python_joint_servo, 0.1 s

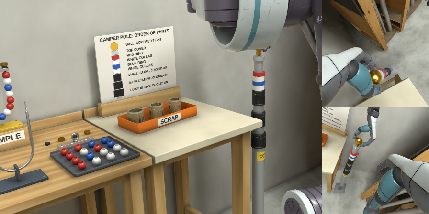R joints 7 106 9 134 70 -56 58, 539 -364 1166, 0 0 -100, 100 0 0, 119, tips 21 -14 152, 30 130 154, 6 130 155. L joints 105 -4 -85 46 89 -86 -15, 794 -181 1105, -21 45 -87, -35 79 49, 42, tips 21 -26 153, 31 -89 154, 6 -88 153. Torso joints 526. Camera -815 522 1367, 95 -15 -29, -18 -98 -7
right.servo_j([0.114, 1.847, 0.164, 2.338, 1.219, -0.969, 1.014])
right.gripper.move(0.119)
right.move_thumb(0.021, -0.014, 0.152)
right.move_index(0.030, 0.130, 0.154)
right.move_middle(0.006, 0.130, 0.155)
left.servo_j([1.839, -0.077, -1.492, 0.809, 1.547, -1.496, -0.265])
left.gripper.move(0.042)
left.move_thumb(0.021, -0.026, 0.153)
left.move_index(0.031, -0.089, 0.154)
left.move_middle(0.006, -0.088, 0.153)
torso.move(0.526)

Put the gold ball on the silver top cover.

right.servo_j([0.110, 1.849, 0.166, 2.337, 1.219, -0.966, 1.015])
left.servo_j([1.819, -0.092, -1.457, 0.803, 1.561, -1.531, -0.729])
left.gripper.move(0.027)
left.move_thumb(0.023, -0.046, 0.149)
left.move_index(0.030, -0.077, 0.151)
left.move_middle(0.006, -0.084, 0.152)
